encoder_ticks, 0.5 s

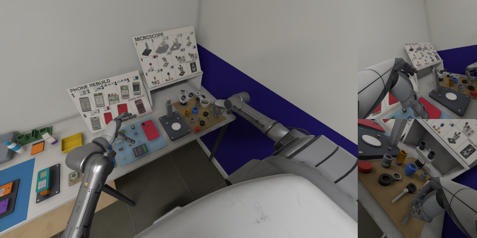R joints 2 52 -7 87 59 -48 -17, 550 -578 33, 2 -5 -100, 96 27 1, 7, tips 16 35 134, 26 58 136, 7 59 135, -11 43 72. L joints 11 15 -33 122 25 -47 25, 552 -31 222, 19 -65 -73, -80 33 -50, 104, tips 9 10 133, 25 -112 135, 7 -113 135, -11 -113 131. Torso joints 887. Base. Head -29 50. Camera 121 -40 742, 56 -31 -77, -49 -87 0
2071,2638,1969,3040,2724,1505,1850,7,16,35,134,26,58,136,7,59,135,-11,43,72,2168,2214,1669,3435,2330,1515,2333,104,9,10,133,25,-112,135,7,-113,135,-11,-113,131,887,0,0,2048,1717,2617

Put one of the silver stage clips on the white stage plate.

2066,2645,1975,3058,2723,1496,1862,0,17,46,131,25,54,133,7,53,133,-11,44,66,2168,2214,1669,3435,2330,1515,2333,104,9,10,133,25,-112,135,7,-113,135,-11,-113,131,887,0,0,2048,1719,2617
